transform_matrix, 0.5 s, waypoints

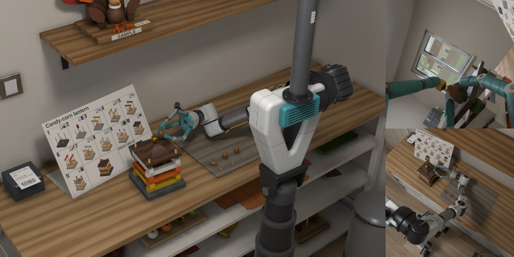R 522 146 187, -32 92 23, -8 21 -97, 33, tips 0 -23 199, 20 12 199, -20 11 199. Base. Camera -1100 1053 1482, 69 -45 -57, -54 -84 0
matrix: 0.945 -0.078 -0.317 0.522 0.326 0.212 0.921 0.146 -0.005 -0.974 0.226 0.187; gripper: 0.033; thumb: 0.000 -0.023 0.199; index: 0.020 0.012 0.199; middle: -0.020 0.011 0.199
base: 0.000 0.000 0.000

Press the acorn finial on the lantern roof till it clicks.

matrix: 0.904 0.064 -0.422 0.523 0.424 -0.028 0.905 0.146 0.046 -0.998 -0.052 0.189
